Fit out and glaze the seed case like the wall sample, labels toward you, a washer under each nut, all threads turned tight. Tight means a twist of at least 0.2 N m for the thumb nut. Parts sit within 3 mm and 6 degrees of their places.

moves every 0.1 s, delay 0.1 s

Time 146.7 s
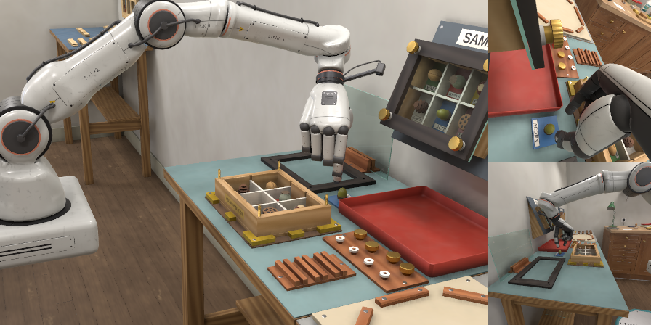C520 R558619575509600504478506403020t521537677i522596678m509562605r486557594l470555585e458538571

R505509501
hold
R500499500500500500500
hold
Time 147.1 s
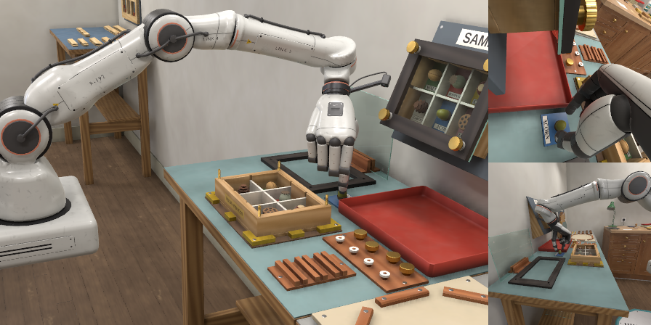C520 R560624576509600504478506403020t521537677i522596678m509562605r486557594l470555585e461543572

hold
R499506499499500502500t500501500i500497500
R499514499498500505500t500502499i500496499l500500499
R500518500498500505500t500506499i500493498m500500497r500500497l500501497
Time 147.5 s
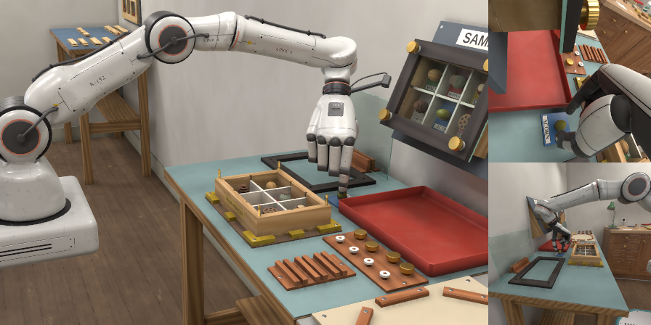C520 R560624576507600503478505403020t521538677i522595678m509562605r486557594l470555585e462545572

R500515500498500504500t500501500i500498500m500500501r499500500l501500500
R499508500499500503500t500503500i500497500m500500499r500500499l501500500
Rt500505499i500494499m500500496r500501497l501501497
Rt500499500i499502500m500500501r500500501l500500501
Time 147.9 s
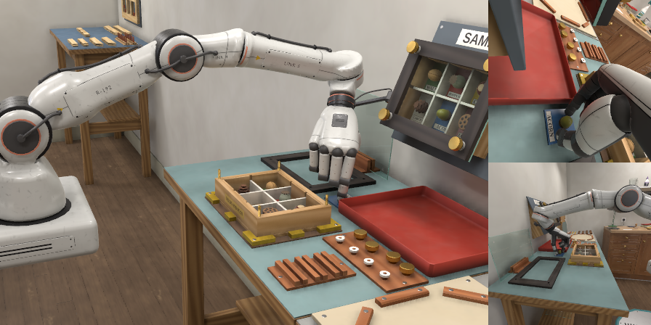C520 R560631576500600500477500403014t521541676i522591678m509562605r486557593l470555584e466554574

Rt500498501
Rt500499501i500501501
Rt500507501i501492501r500500501
Rt500512500i501489500
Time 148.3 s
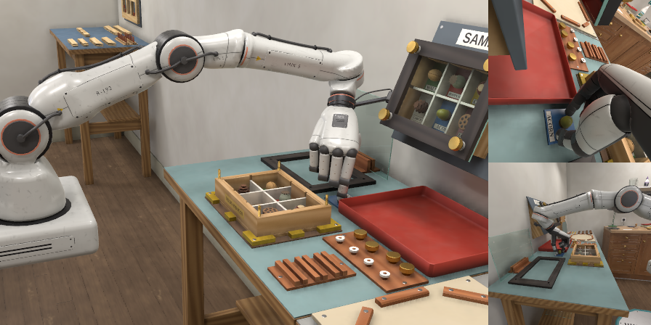C520 R560631576500600500477501403014t521541677i522592678m509561606r486557594l470555585e466554574

Rt500502499i500498499
Rt500505498i500497498m500500498r500500498l501501498
Rt501508497i501493497m500499495r500500496l501501496
Rt501510497i501491497r500500496
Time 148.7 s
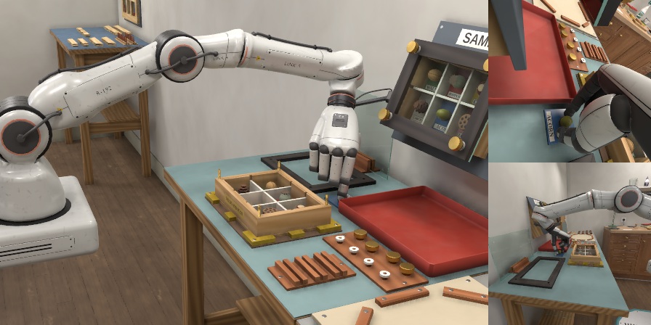C520 R560631576500600500477501403008t521545677i522587678m509562606r486557594l470555585e466554574

Rm500500495r500500496l501501496
Rm500500495r500500496l501501496
Rr500501496
Rm500500496r500501496l500501497
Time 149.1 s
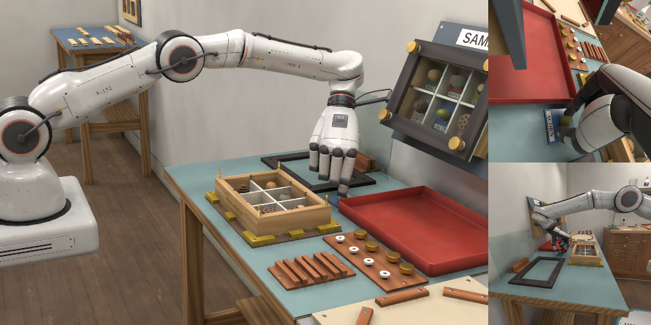C520 R560631576500600500477501403007t521546676i522586677m509562599r486557588l470557579e466554574

R499498499500500499500m500500496r500501496l500501497
R499489499501500497500
R497478499503500494500m500500496r500501496l500501497
R491466496503500493500
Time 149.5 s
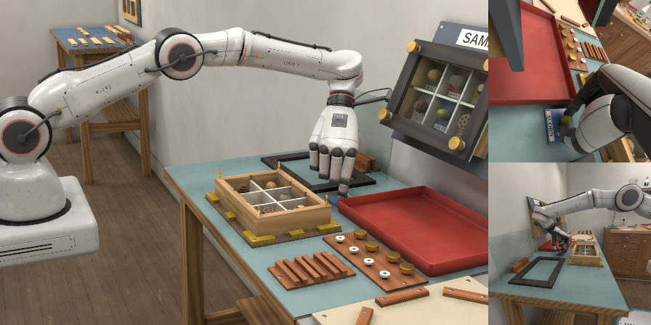C520 R560630576502600501477501403005t522547676i522585677m509562594r486558583l470558575e465551573

R484459493502499494500m500501496r499501497l500501497
R479460491501495497500
R477467490500491500500m500502498r499502499
R483481492499486501500
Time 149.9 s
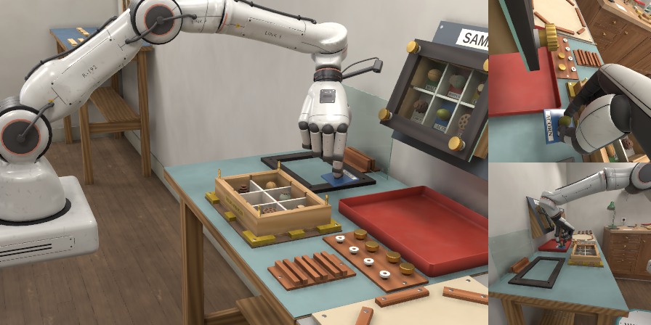C520 R555614574511599505481507402005t522547676i522585677m510562590r486559580l469559572e454531569

R489493495499483502500
R491500496498482502500
R491499496498482501500
R490498496499482501500
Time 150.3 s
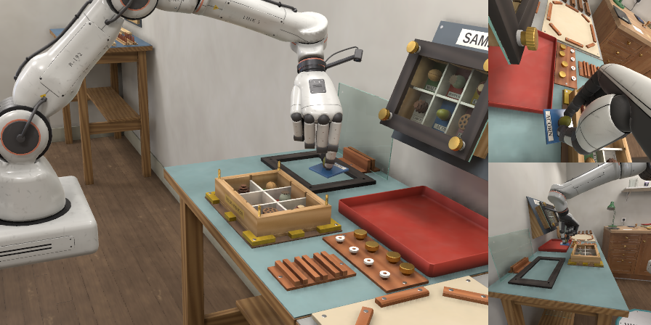C520 R549609571507600506505505400006t522547676i522585677m510564589r485560580l469559572e443520566

R491498496499482502500
R491498495498482501500
R491499496498482501500
R491499496499482501500
